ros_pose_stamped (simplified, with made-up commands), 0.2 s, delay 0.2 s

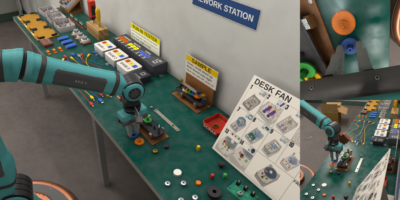R 501 -250 819, 0 0 -100, -96 26 0, 23. Camera -124 -869 1639, 61 52 -60, 64 -76 0
pose: {position: {x: 0.5014, y: -0.2499, z: 0.8187}, orientation: {x: 0.607, y: -0.795, z: 0.000, w: 0.002}}
gripper: {position: 0.0235}

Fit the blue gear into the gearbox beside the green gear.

pose: {position: {x: 0.5007, y: -0.2501, z: 0.8170}, orientation: {x: 0.607, y: -0.795, z: 0.000, w: 0.001}}
gripper: {position: 0.0005}
